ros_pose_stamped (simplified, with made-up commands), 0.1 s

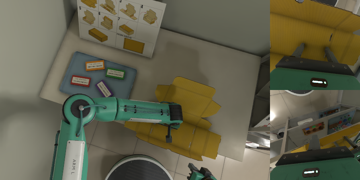R 375 -124 860, 31 30 -90, -2 95 31, 0. L 523 49 836, -17 0 -99, -1 100 0, 75. Base. Camera 443 180 1798, 21 6 -98, 30 -95 1
right_pose: {position: {x: 0.3751, y: -0.1245, z: 0.8596}, orientation: {x: 0.018, y: 0.975, z: 0.157, w: 0.158}}
right_gripper: {position: 0.0000}
left_pose: {position: {x: 0.5226, y: 0.0490, z: 0.8361}, orientation: {x: 0.003, y: -0.996, z: 0.000, w: 0.085}}
left_gripper: {position: 0.0752}
base: {forward: 0.0000, left: 0.0000, turn_left: 0.000}

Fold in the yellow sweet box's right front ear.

right_pose: {position: {x: 0.3804, y: -0.1509, z: 0.8548}, orientation: {x: 0.022, y: 0.974, z: 0.213, w: 0.073}}
left_pose: {position: {x: 0.5218, y: 0.0488, z: 0.8233}, orientation: {x: 0.001, y: -0.996, z: 0.004, w: 0.088}}
left_gripper: {position: 0.0751}
base: {forward: 0.0001, left: -0.0001, turn_left: -0.001}
